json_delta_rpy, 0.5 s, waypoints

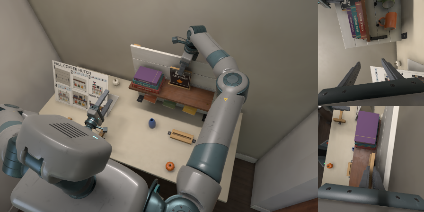R 778 -37 379, 0 21 -98, 100 0 0, 11. L 568 330 249, 100 0 0, 0 0 -100, 80. Base. Camera 13 -217 1200, 52 22 -83, 36 -93 -2

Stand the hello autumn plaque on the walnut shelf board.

{"right": {"position": {"x": 0.3, "y": 0.2, "z": -12.9}, "rotation": {"roll": -0.3, "pitch": -0.3, "yaw": 0.0}, "grip": 0.00}, "left": {"position": {"x": 0.0, "y": 0.1, "z": -0.1}, "rotation": {"roll": 0.1, "pitch": -0.1, "yaw": 0.0}}}
